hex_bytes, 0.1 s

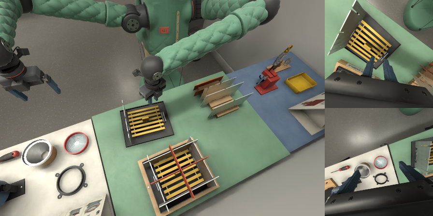R -458 511 341, 0 100 0, 96 0 29, 110. L -31 626 390, -2 100 -2, 74 3 67, 26. Camera 810, 2 87 49, 100 -2 0

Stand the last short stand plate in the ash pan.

7FF80180080080080000078790980C7FB7F7711C3C
